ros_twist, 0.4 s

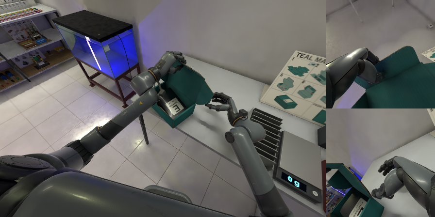R 584 -123 903, 37 89 -27, 92 -39 -1, 59, tips 18 9 123, 27 84 125, 6 84 125, -16 84 121. L 649 51 1042, 70 -57 -43, -40 19 -90, 3, tips 16 -37 122, 24 -55 125, 6 -56 126, -14 -58 123. Base. Camera 123 16 1378, 59 14 -79, 23 -97 0

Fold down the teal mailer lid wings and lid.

right_twist: {linear: {x: -0.064, y: 0.100, z: -0.022}, angular: {x: 0.05, y: -0.02, z: -0.38}}
right_gripper: {position: 0.058}
right_thumb: {thumb_x: -0.002, thumb_y: 0.003, thumb_z: 0.000}
right_index: {index_x: 0.000, index_y: 0.000, index_z: 0.000}
right_middle: {middle_x: 0.000, middle_y: 0.000, middle_z: 0.000}
right_ring: {ring_x: 0.000, ring_y: 0.000, ring_z: 0.000}
left_twist: {linear: {x: 0.000, y: 0.000, z: 0.000}, angular: {x: 0.00, y: 0.00, z: 0.00}}
left_gripper: {position: 0.018}
left_thumb: {thumb_x: 0.002, thumb_y: 0.021, thumb_z: 0.003}
left_index: {index_x: 0.001, index_y: -0.015, index_z: 0.001}
left_middle: {middle_x: 0.000, middle_y: -0.017, middle_z: -0.003}
left_ring: {ring_x: -0.001, ring_y: -0.012, ring_z: -0.005}
cmd_vel: {linear: {x: 0.000, y: 0.000}, angular: {z: 0.000}}
